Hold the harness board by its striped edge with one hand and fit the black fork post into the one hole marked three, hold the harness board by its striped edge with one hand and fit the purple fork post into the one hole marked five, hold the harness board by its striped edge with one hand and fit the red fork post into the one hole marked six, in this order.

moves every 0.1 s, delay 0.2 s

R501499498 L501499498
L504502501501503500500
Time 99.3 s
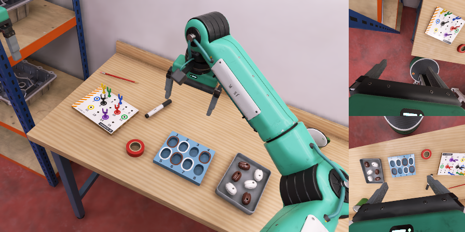C547 R527621372501600500408501540110e579598302 L395616401500600500592500461110e329601349

L509507506503509499495e503497503
R500499499 L518517513506518496500e502500502
L528528520509527494496e506507505
L535536525510534492500e510514508
L539538528510538489496e512517509
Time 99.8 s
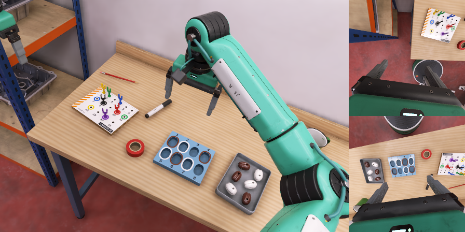C547 R527621372501600500408501540110e579598302 L402624406506600507580500440101e330602350

L540539527509539487500e513520509
L541539526508539486495e518522512
L541538525506539486500
L541539525504539485496
L540540522502539484500
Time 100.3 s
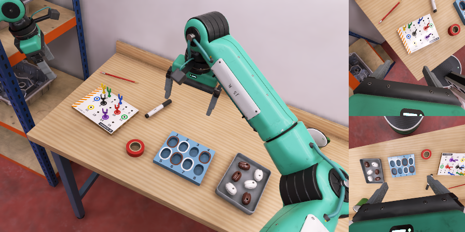C547 R527620372501600500408501540110e579598302 L423644421534594506520499402092e339612355

L538541518500538485497
L532542511498536486500
L524542502496533488500
L515536496497525491500
L508526495499514495500
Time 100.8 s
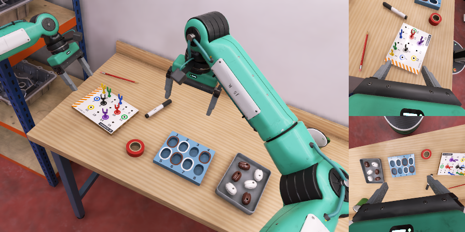C547 R527621372501600500408501540110e579598302 L441667429551582472453499411085e363626365

L502514496500506498500
R500499498 L500505498
hold
hold
hold
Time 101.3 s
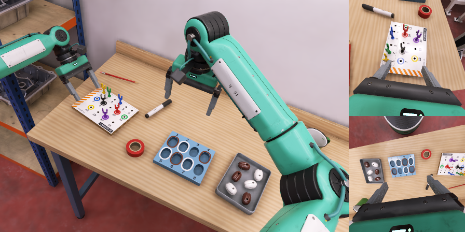C547 R527621372501600500408501540110e579598302 L442675428550579464442500419085e369629366

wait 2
L501499498
L501498498
L500497497
hold
R501499498
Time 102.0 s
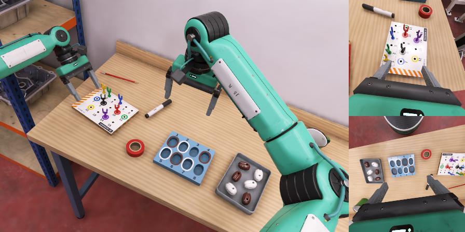C547 R527621372501600500408501540110e579598302 L443675428550579465442500418085e369629366

hold
hold
L499504498499500500500
L498509497e503500501
L498511496499500501500e503501501
R499499499500500500496 L497510497
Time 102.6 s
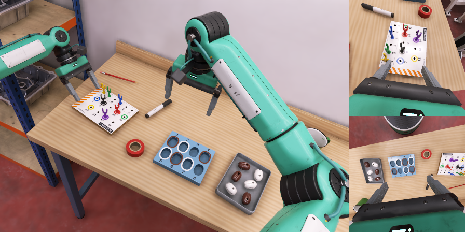C547 R527621372501600500408501540110e579598302 L442677427550578464442500418085e369629366

R493502500500502500500e496494504 L499509497
R484506502500505500489e493488506 L500508498
R469511506499510501500e485481512 L501507497e506500501
R456516510498514502487e476478518 L502510496e507503500
R448521512498516502500e468491522 L501510493
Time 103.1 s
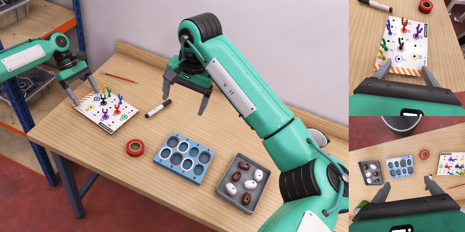C547 R520623374500600499412500547095e576593305 L441680427550579464442500418085e369630365

R445521513498518502488 L500510488
R442523513498518502500 L497510479
R442522512498518502487 L494510470
R441521512498518502500 L492510461
R442521512499518502487 L491510456
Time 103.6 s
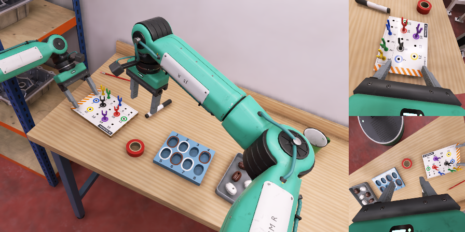C547 R491635382496600496431501572057e556594317 L441680421551579465443501418085e362632362

R441522513499518503500 L490510453
R443522513499518503488 L490510454
R446524512500518502500 L491510459498501502500e475499484
R450528512500518502490 L493510465
R462535509500516503500 L495510474
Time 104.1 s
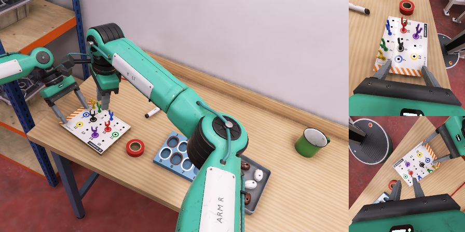C547 R460648390491599495459501591032e529600326 L435680402551579465443501418085e345632352

R476539505500514503500 L497510482
R489534502500509502500 L500513490499500501500
R497522501501504501500 L502516495500500501500
R500511500 L503517496
hold
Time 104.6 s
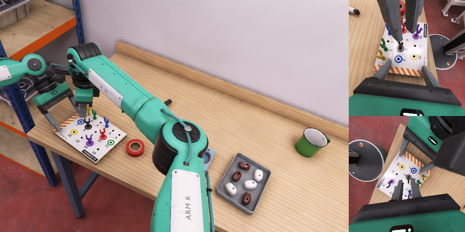C547 R448665393487599497478500598022e518609326 L434680396552578465443501418084e340631350

hold
L502517496
hold
R501500500
hold
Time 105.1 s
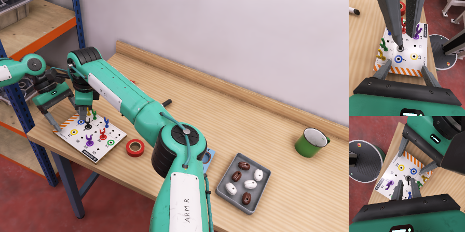C547 R448666393487599497478500598022e518610326 L434680396552578465443501418084e341631350

hold
R505504502500502500500
R509510503500503500500
R509515503
R504517501500501500500 L503517496
R501515500
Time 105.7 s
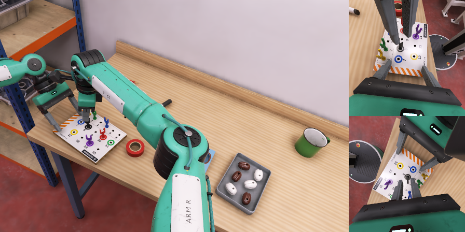C547 R451670394486599498481500598022e519612325 L434680396552578465443501418084e341631350

R500512500
R501507501
R501504500
hold
R501501500
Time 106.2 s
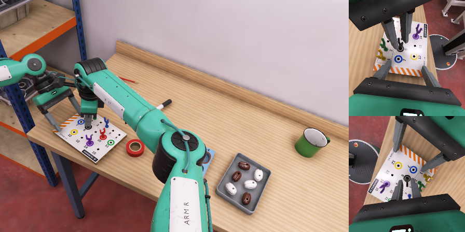C547 R451675394487599498481500598022e519614325 L434680396552578465443501418084e341632350

hold
hold
R500500500
hold
R500500500500500500479
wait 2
R501500500
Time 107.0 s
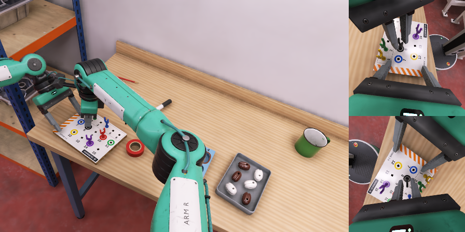C547 R451675394487599498481499598005e519615325 L434680396552578465443501418084e341632350

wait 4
R502500500
hold
hold
R502498500
R502495500
R502490500
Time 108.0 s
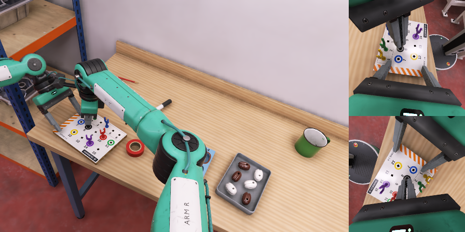C547 R451675394486599498481499598005e519615325 L434680396552578465443501418084e341632350

R502488500 L502517496
R502491500
hold
hold
hold
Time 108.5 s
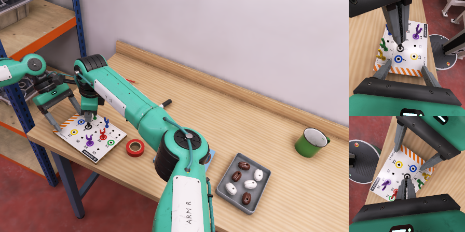C547 R451672394487599498482499598005e520613325 L434680396552578465443501418084e341631350

hold
hold
R499500500
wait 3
R501495501499505500500
R503489503499513500500
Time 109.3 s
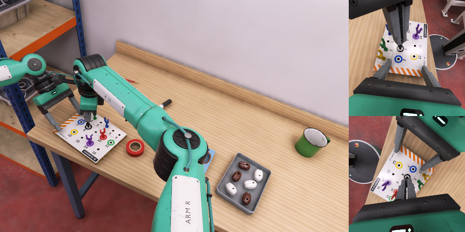C547 R451672394487599498481499598005e519613325 L434680396552578465443501418084e341632350

R510489507500525500500
R517493511500535500500
R522499514500539500500
R521503514500539500500
R514508509500529500500
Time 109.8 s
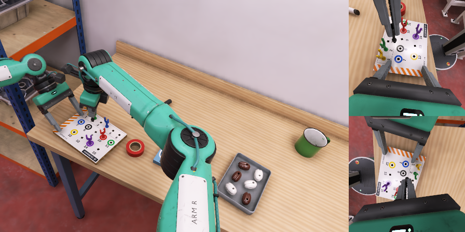C547 R457668398487599504530500596005e524611325 L434680396552578465443501418084e341632350

R505510503500517500500
R501508501500507500500
R501504500
R501502500
hold
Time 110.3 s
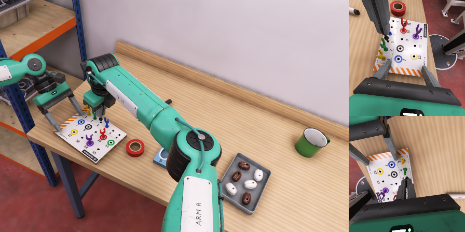C547 R460671401489599508556500583005e526612325 L434680396552578465443501418084e341632350

hold
hold
R500503499
R500504499
R500505499
R500505500
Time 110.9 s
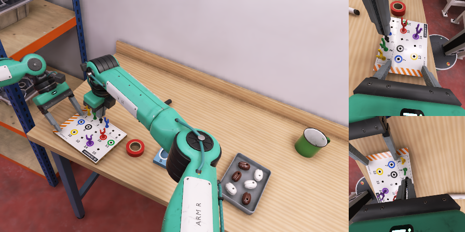C547 R460672400489599508556500583005e526613325 L434680396552578465443501418084e341632350

R500507500
R501509500
R501511500
R501512500
hold
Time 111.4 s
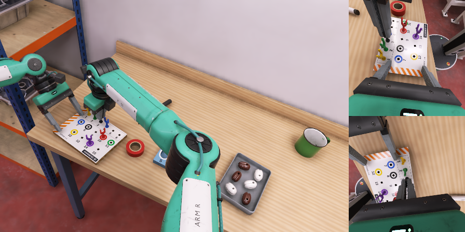C547 R460675400488599508556500583005e526614324 L434680396552578465443501418084e341632350

hold
R501504500
R501501500
hold
R501500500
hold
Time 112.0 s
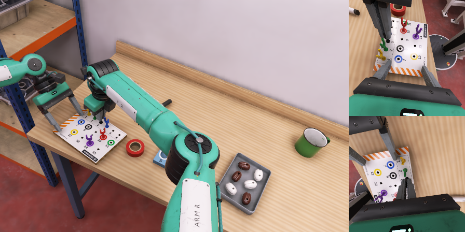C547 R460675400488599508556500583005e526614324 L434680396552578465443501418084e341632350

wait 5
R501500500500500500514
hold
hold
hold
R501497500
R501491500
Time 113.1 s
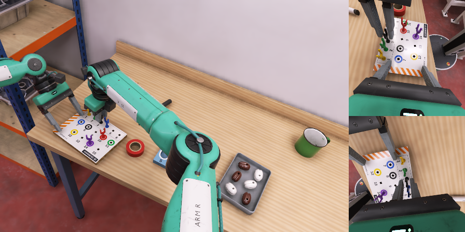C547 R461675400488599508556500583019e526614324 L434680396552578465443501418084e341632350

R500482497500497499500
R499474492499491498500
R498476480498483497500
R495486465498476495500e511496499
R493498455498472494500
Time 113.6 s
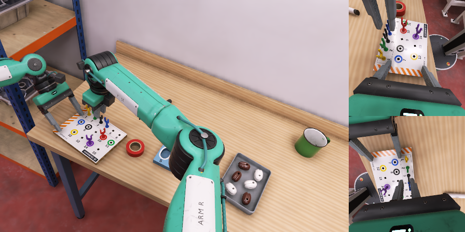C547 R460666396490599505544499590019e528609325 L434680396552578465443501418084e341632350

R492505454498470493500
R495512464498475494500
R497520480499484496500
R500522493499492498500
R500518498499496500500
